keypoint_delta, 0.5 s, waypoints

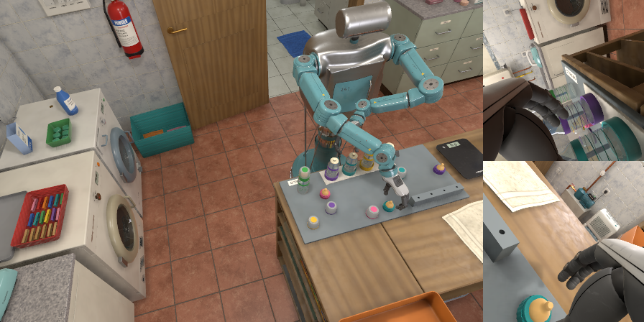R 530 1120 683, -1 100 0, 49 0 -87, 58, tips 15 10 124, 21 83 125, 4 83 125. L 401 1102 947, 6 47 -88, 100 0 7, 64, tips 15 -7 124, 21 -86 125, 4 -86 125. Base. Camera 2063, -7 76 64, 100 9 0

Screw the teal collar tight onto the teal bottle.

R500553501504501491495501508t500506500i500493500m500494500 L505526451489500499511500501t500493500i500508500m500506500 B500500500
